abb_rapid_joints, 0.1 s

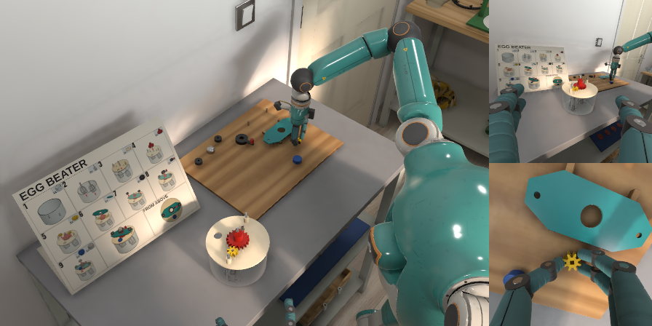R joints 76 116 -83 112 -77 62 -61, 334 -519 28, 0 0 -100, -30 -96 0, 17, tips 0 -16 145, 12 18 146, -12 18 146. L joints 25 41 18 117 -69 66 -135, 454 196 197, 36 -93 -7, -93 -37 0, 126, tips 0 75 145, 12 -74 147, -12 -74 147. Torso joints 447. Base. Camera 457 701 1170, 3 -69 -72, -100 -4 0
T_ROB_R: MoveAbsJ [75.7,116.2,-83.1,112.1,-77.1,62.4,-61.1], vmax, fine, tool0;
T_ROB_R: g_MoveTo 17.0;
T_ROB_R: Set_thumb [0.0,-16.3,144.8];
T_ROB_R: Set_index [11.5,17.9,146.0];
T_ROB_R: Set_middle [-11.5,17.7,146.3];
T_ROB_L: MoveAbsJ [24.5,41.1,17.8,117.1,-69.2,66.0,-134.9], vmax, fine, tool0;
T_ROB_L: g_MoveTo 126.1;
T_ROB_L: Set_thumb [0.0,75.1,145.4];
T_ROB_L: Set_index [11.5,-74.1,146.5];
T_ROB_L: Set_middle [-11.5,-74.1,146.5];
Set_torso [446.9];
Set_base [0.0,0.0,0.0];

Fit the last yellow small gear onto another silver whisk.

T_ROB_R: MoveAbsJ [76.3,117.0,-82.0,112.3,-76.3,64.0,-61.4], vmax, fine, tool0;
T_ROB_R: g_MoveTo 2.3;
T_ROB_R: Set_thumb [0.0,-8.3,141.8];
T_ROB_R: Set_index [11.5,10.9,144.0];
T_ROB_R: Set_middle [-11.5,9.8,143.6];
Set_base [0.0,-0.1,0.0];
